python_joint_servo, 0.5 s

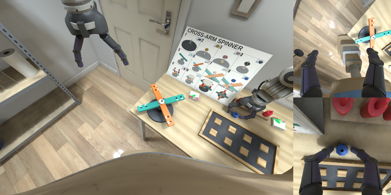R joints 90 71 -121 93 -59 -1 -121, 311 -509 17, 0 0 -100, -61 -79 0, 44, tips 0 -31 146, 0 30 146. L joints 137 5 -117 87 -71 47 -101, 393 118 338, 0 0 -100, 0 -100 0, 126, tips 0 75 146, 0 -74 147. Torso joints 531. Base. Camera 89 -7 587, 54 -3 -84, -6 -100 0
right.servo_j([1.579, 1.235, -2.113, 1.615, -1.023, -0.025, -2.113])
right.gripper.move(0.044)
right.move_thumb(0.000, -0.031, 0.146)
right.move_index(0.000, 0.030, 0.146)
left.servo_j([2.389, 0.085, -2.048, 1.514, -1.238, 0.818, -1.770])
left.gripper.move(0.126)
left.move_thumb(0.000, 0.075, 0.146)
left.move_index(0.000, -0.074, 0.147)
torso.move(0.531)
base.move(0.000, 0.000, 0.000)

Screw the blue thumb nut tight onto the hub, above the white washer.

right.servo_j([1.579, 1.237, -2.114, 1.616, -1.021, -0.026, -2.113])
right.gripper.move(0.034)
right.move_thumb(0.000, -0.025, 0.146)
right.move_index(0.000, 0.026, 0.147)
left.servo_j([2.348, 0.065, -2.044, 1.503, -1.224, 0.815, -1.607])
left.gripper.move(0.109)
left.move_thumb(0.000, 0.062, 0.146)
left.move_index(0.000, -0.061, 0.147)
